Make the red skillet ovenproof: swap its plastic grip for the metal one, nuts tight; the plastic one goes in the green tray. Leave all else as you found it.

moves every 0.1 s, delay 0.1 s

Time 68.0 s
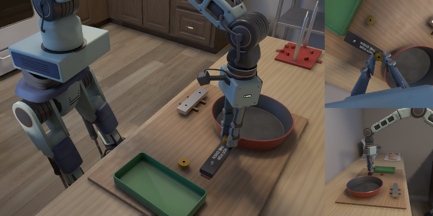C537 R548635405500600501469499595027e484532454

R500500500500441500500
R500500500500442500500
R500500500500441500500
R500500500500441500500
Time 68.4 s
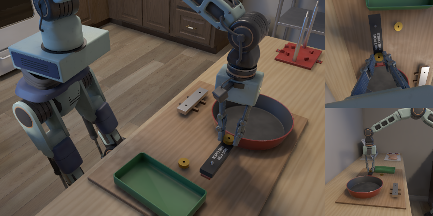C537 R548635406500600501403500524027e479532448

R500500500500441500500
R500500500500442500500
R500500500500443500500
R500500500500456500500
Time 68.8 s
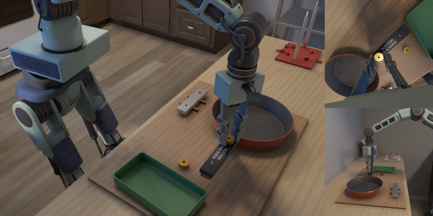C537 R548635406500600501421500439027e475534443

R500500500500474500500
R500497500500488500500
R499494500
hold
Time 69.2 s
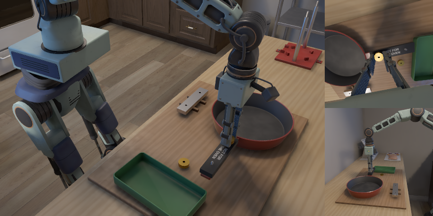C537 R548635406500600501446500416027e474534442

R500498500
hold
hold
R500495500
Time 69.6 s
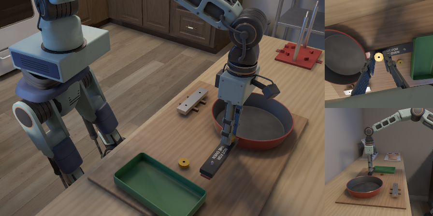C537 R548633406500600501446500416027e474534442

R499490501500502500500
R494487504500510500500
R488489509500520500500
R479493515500532500500
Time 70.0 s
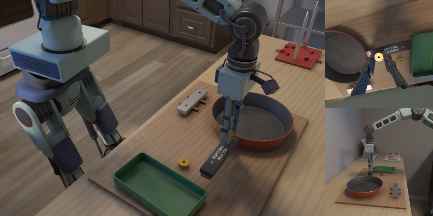C537 R547630406500600501440500420027e473531443

R471499520500542500500
R470510521501547500500
R474521519501550501500
R485532511501550501500
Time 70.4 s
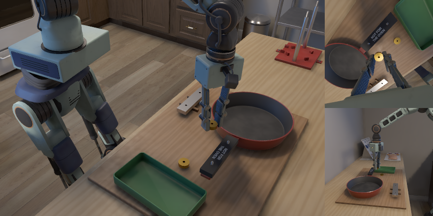C537 R536630414501600500406501466027e467519450

R495537504501547501500
R499537501500542501500e521514504
R501529500499533500500e518512505
R500519500500519500500e510508502
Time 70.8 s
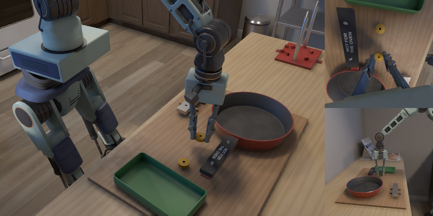C537 R532645417499600501407499536027e473522453

R499513500500508500500
R500506499
hold
hold
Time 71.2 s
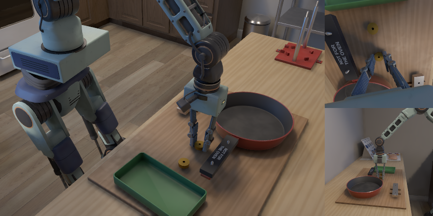C537 R532651417500600501415499552027e476524454

R500502500500499500515
hold
R500502500500500500500
hold
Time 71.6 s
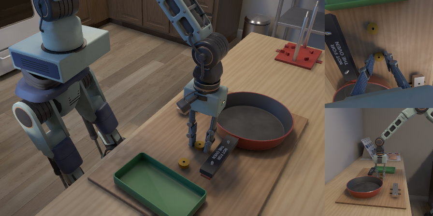C537 R532652417500600501415499552040e476525453

R500499501
hold
hold
hold
R500484500500500500514
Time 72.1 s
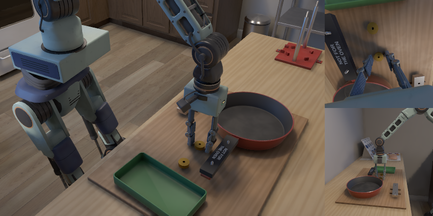C537 R532651417500600501415499552042e476525454

R500467500499500501500
R499461499493500505500
R500464499486501510500
R503466498481502513500
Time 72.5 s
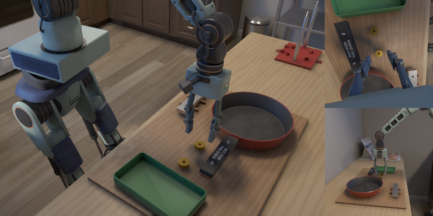C537 R531638416495600493415499552056e474519459

R504468494479502514500
R510475487479502515500
R518483481479502515500
R523493477478502515500
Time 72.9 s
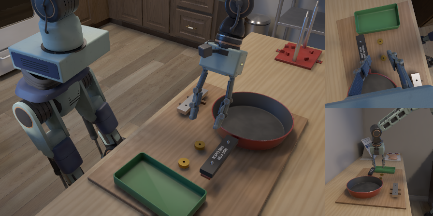C537 R535626413475590465417498555056e483519473

R523500476478501515500
R521506478479501513500
R517509482481500511500
R510507490488500507500
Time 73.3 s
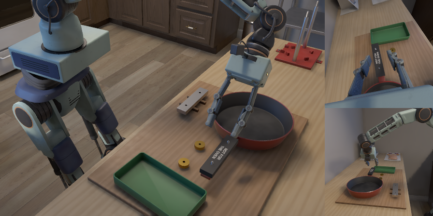C537 R545627402456566439418499558056e503544480

hold
hold
hold
R496512495
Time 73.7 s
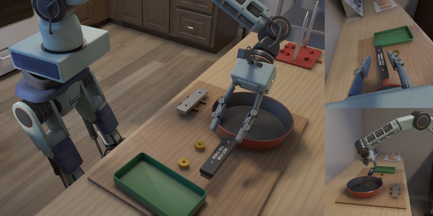C537 R545627402455563437418499558056e505547480

R492522490
R492525490
R496521494
R499516498
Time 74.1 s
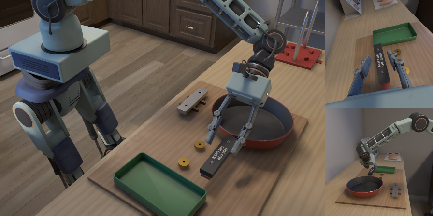C537 R543636398455563437418499558056e505550478

R500511499
R500506500
hold
hold
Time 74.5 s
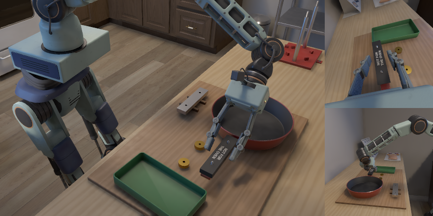C537 R543640398455563437418500558056e506553478

R500500500500500500468
hold
hold
hold
hold
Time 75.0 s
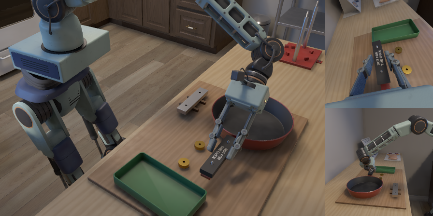C537 R543640398455563437418500558035e506553478

hold
hold
hold
hold
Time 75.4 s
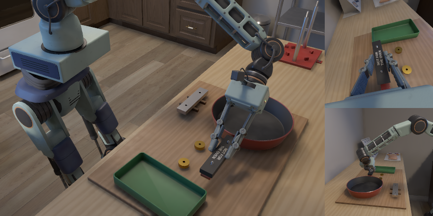C537 R543640398455563437418500558033e506553478

hold
R500495500
R500489500
R499482500
R498479500502498500500
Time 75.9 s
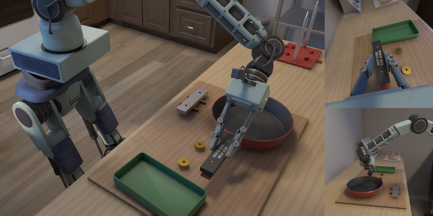C537 R543638398455563436418500558033e506552478

R492479496511491499500
R483483492520482497500
R474489488522476496500
R470496488519473495500
